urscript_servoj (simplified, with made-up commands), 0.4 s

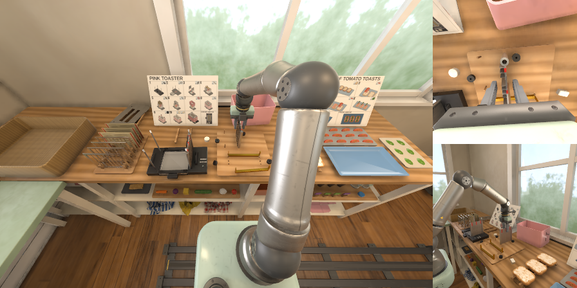R joints 8 30 14 94 -9 56 9, 580 22 941, 0 0 -100, -1 -100 0, 34. Torso joints 473. Base. Camera 9 150 1480, 64 0 -77, 0 -100 0
servoj([0.1364, 0.5300, 0.2435, 1.6460, -0.1502, 0.9833, 0.1644])
rq_move(177)
set_torso([0.473])
set_base([0.000, 0.000, 0.0000])

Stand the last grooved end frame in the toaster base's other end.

servoj([0.1358, 0.5312, 0.2430, 1.6474, -0.1505, 0.9807, 0.1649])
rq_move(255)
